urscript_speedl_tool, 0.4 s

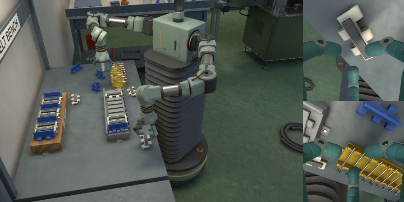R -304 815 1453, -1 100 0, -19 0 98, 36, tips 0 -26 133, 22 13 132, -22 13 133. L -26 890 971, 1 100 0, -99 1 -12, 38, tips 0 27 133, 23 -13 132, -23 -13 132. Base. Camera 942, -1 58 81, 100 1 0

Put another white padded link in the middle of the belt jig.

speedl(in_tool([0.073, 0.243, -0.086, 0.02, -0.01, 0.00]), a=5) # right
rq_move(191) # right
set_thumb([0.000, 0.000, 0.000]) # right
set_index([0.000, 0.000, 0.000]) # right
set_middle([0.000, 0.000, 0.000]) # right
speedl(in_tool([0.001, 0.002, 0.000, 0.00, 0.00, -0.01]), a=5) # left
rq_move(187) # left
set_thumb([0.000, 0.000, 0.000]) # left
set_index([0.000, 0.000, 0.000]) # left
set_middle([0.000, 0.000, 0.000]) # left
set_base([0.000, 0.000, 0.000])
